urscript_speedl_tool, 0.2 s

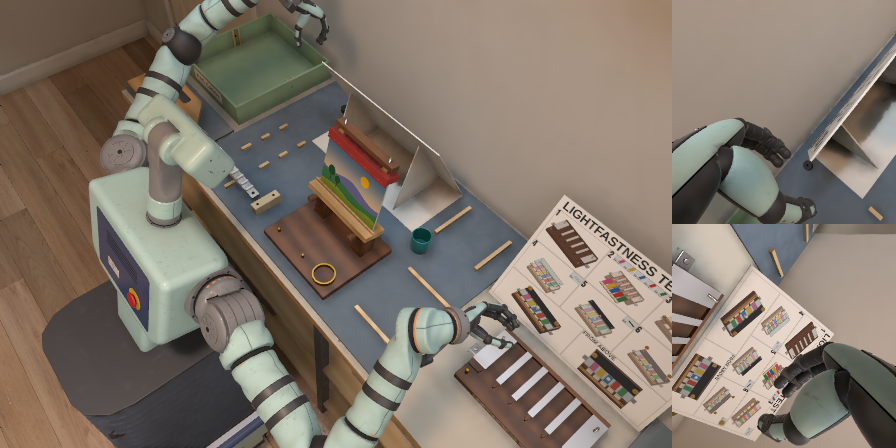R 332 958 439, 88 33 -34, 31 14 94, 29, tips 12 18 104, 18 60 105, 4 60 105. L -56 860 1178, -11 98 -18, -86 -19 -48, 46, tips 13 -10 104, 18 -68 105, 4 -68 105. Base. Camera 1192, 1 81 58, 100 -1 0

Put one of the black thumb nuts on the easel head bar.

speedl(in_tool([0.000, 0.000, 0.000, 0.00, 0.00, 0.00]), a=5) # right
rq_move(162) # right
set_thumb([0.000, 0.000, 0.000]) # right
set_index([0.000, 0.000, 0.000]) # right
set_middle([0.000, 0.000, 0.000]) # right
speedl(in_tool([-0.197, -0.081, 0.125, 0.15, -0.02, 0.22]), a=5) # left
rq_move(111) # left
set_thumb([0.000, 0.000, 0.000]) # left
set_index([0.000, 0.000, 0.000]) # left
set_middle([0.000, 0.000, 0.000]) # left
set_base([0.000, 0.000, 0.00])
